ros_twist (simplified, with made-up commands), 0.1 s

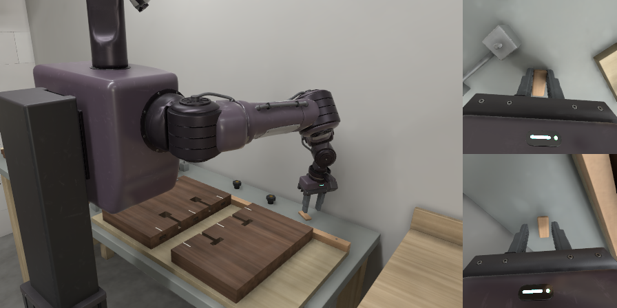R 641 -215 31, 8 11 -99, -86 52 -1, 40. L 578 408 -6, -1 0 -100, -70 -71 1, 23. Base. Camera -385 -675 630, 73 58 -35, 63 -78 3

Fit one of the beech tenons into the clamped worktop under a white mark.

right_twist: {linear: {x: 0.000, y: 0.000, z: 0.000}, angular: {x: 0.00, y: 0.00, z: 0.00}}
right_gripper: {position: 0.040}
left_twist: {linear: {x: -0.031, y: -0.147, z: 0.099}, angular: {x: 0.06, y: -0.02, z: -0.27}}
left_gripper: {position: 0.013}
cmd_vel: {linear: {x: 0.000, y: 0.000}, angular: {z: 0.00}}
